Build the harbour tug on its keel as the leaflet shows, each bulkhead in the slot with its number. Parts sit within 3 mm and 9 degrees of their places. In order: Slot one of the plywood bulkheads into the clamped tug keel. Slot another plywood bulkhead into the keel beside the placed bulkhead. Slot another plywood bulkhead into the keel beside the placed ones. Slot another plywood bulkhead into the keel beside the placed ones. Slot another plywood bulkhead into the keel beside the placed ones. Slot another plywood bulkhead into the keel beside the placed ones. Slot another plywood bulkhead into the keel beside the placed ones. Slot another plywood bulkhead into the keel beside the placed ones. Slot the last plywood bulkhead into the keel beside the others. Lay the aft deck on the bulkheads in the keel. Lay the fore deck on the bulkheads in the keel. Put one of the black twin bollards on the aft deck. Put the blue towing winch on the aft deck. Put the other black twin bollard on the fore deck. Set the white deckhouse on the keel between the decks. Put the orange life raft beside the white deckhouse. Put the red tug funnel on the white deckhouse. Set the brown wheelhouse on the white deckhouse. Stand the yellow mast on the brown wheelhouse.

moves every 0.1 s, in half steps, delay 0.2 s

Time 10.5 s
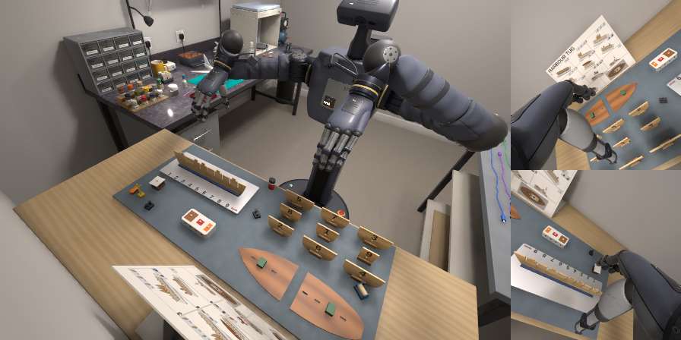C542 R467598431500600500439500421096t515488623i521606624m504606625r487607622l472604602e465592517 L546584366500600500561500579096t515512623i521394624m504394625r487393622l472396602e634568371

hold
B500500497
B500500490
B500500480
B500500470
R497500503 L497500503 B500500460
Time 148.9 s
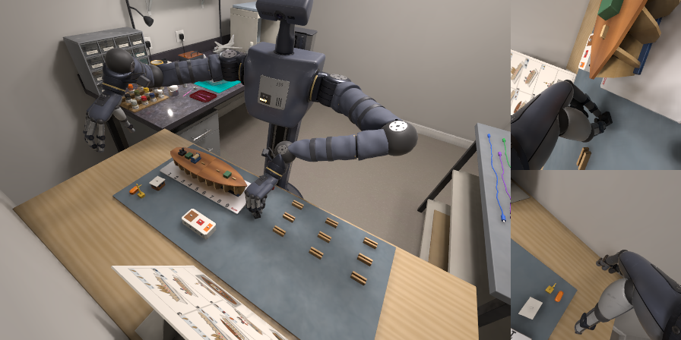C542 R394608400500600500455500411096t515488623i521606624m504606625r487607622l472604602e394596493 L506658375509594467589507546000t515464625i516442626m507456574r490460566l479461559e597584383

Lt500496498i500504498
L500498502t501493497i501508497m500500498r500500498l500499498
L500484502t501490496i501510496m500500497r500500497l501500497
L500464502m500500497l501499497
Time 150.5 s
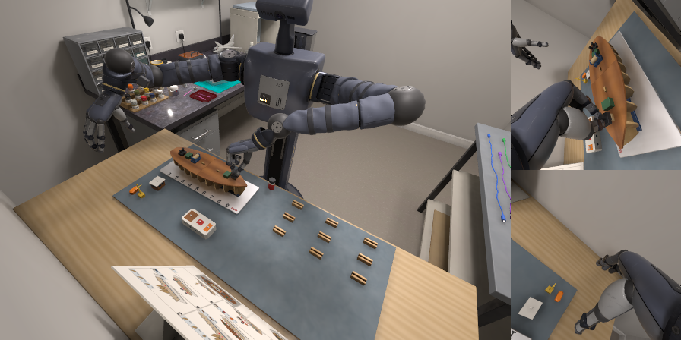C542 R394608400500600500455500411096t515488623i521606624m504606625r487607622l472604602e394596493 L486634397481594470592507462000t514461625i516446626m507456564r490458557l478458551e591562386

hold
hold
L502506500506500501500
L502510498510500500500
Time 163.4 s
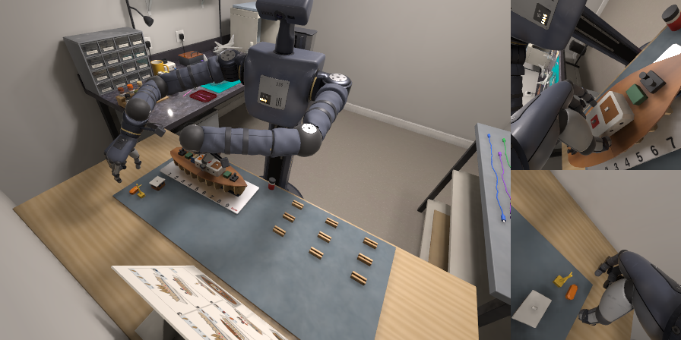C542 R394645396487599505457499410043t515505624i515583625m506544574r490540566l479539560e396608495 L463636411473594520449504414040t514492624i515417626m506456565r490458557l478459552e537594389

R502522498t500504500i499500500m500499500r499500500l500500499 L590464493502510500500m500501505r500500504l501500503e575486468
Rt500506500i500497500 L615488491502514500500m500501504r500500502l500500503e596500466
Rt500502500i500505501m500500501r500500501l500500501 L625508489502514498500r500500502l500500502e605514472
Ri500503500 L623520491502514498500l501501502e605518480
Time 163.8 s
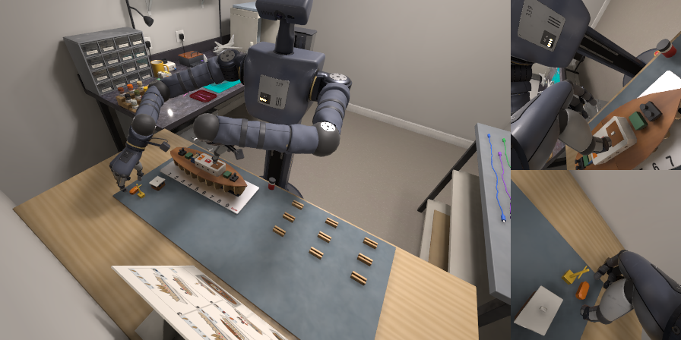C542 R394655396483598505458498409034t515512624i515577625m506543574r490540565l479539559e397612495 L478627410474594522444504417041t515492624i515415626m506456573r490458563l478460557e547589385

R500500500 L619534492502514498500r500500501e605520489
L614546493503514497500r500501501e597528497
L604560493503514497500l500500501e589530504
L588570493500512498500r500501501e572530508
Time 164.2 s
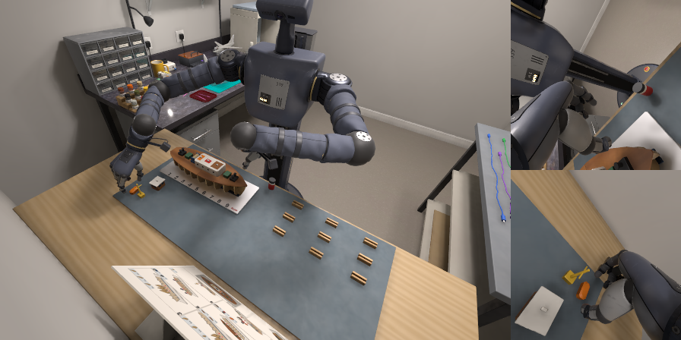C542 R394655396483598505458498409034t515513624i515581625m506544574r490540566l478539559e397612495 L504632408476594525436505423040t515492624i515415626m506456574r490459565l479461559e571592380

L556560496500508498500e543526508
L527542500e521516505
L508522500
hold
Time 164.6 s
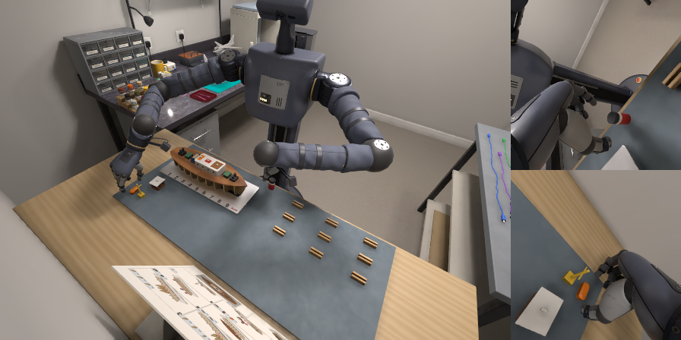C542 R394654395483598505458498409035t515513624i515581625m506544574r490540566l478539559e397612495 L520645408479594528431506428040t515492624i515415626m506456574r490460566l479461560e586598382

hold
L502500500
R500504500
R500518500500502500500
R500532500500504500500
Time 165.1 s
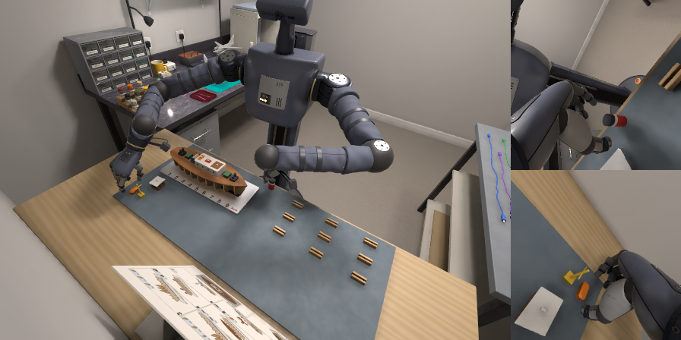C542 R394655396483598505458498409035t515513624i515581625m506544574r490540566l478539559e397613495 L521647408480594528431506428040t515492624i515415626m506456574r490460566l479461560e587599382

R500530500500504500500
R500520502
hold
hold
